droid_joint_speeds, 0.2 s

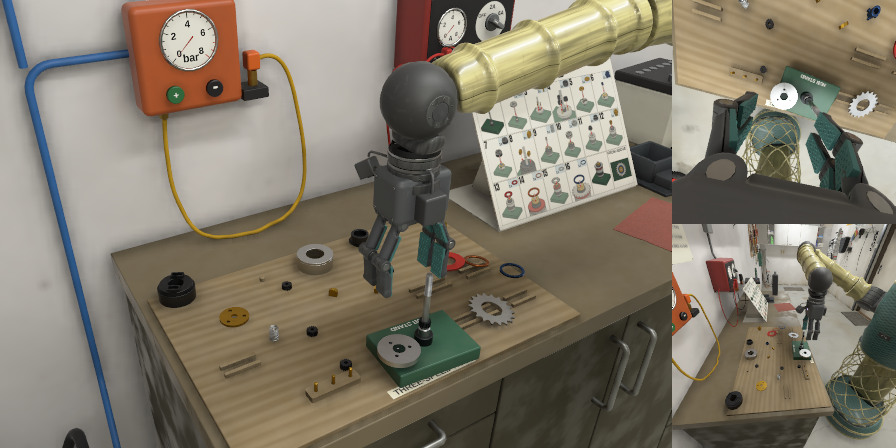R joints 129 45 64 121 -66 -80 88, 601 -142 186, 0 0 -100, -36 -93 0, 75. Torso joints 591. Camera 251 449 654, 53 -68 -51, -78 -62 1

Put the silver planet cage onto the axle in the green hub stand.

[0.05, -0.05, -0.09, 0.02, 0.03, 0.08, 0.71, 0.33, 0.001]
